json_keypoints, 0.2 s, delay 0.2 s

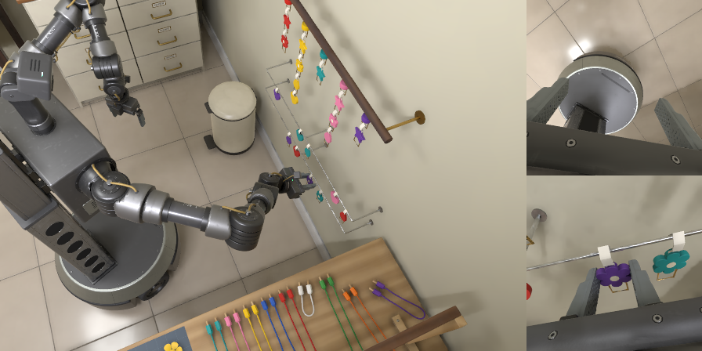R 659 -542 684, 82 -33 -47, -38 -93 0, 37. L 330 121 745, 0 0 -100, 39 -92 0, 110. Base. Camera -25 -883 2085, 36 30 -88, 70 -71 4
{"right": {"points": [560.8, -501.9, 740.7, 669.5, -515.2, 684.0, 647.9, -568.3, 684.0]}, "left": {"points": [330.2, 120.7, 865.5, 355.4, 60.8, 745.4, 304.6, 180.5, 745.5]}, "base": [0.0, 0.0, 0.000]}

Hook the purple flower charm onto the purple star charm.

{"right": {"points": [532.3, -507.9, 793.1, 640.9, -521.6, 736.4, 619.7, -573.9, 736.4]}, "base": [0.0, 0.0, 0.001]}
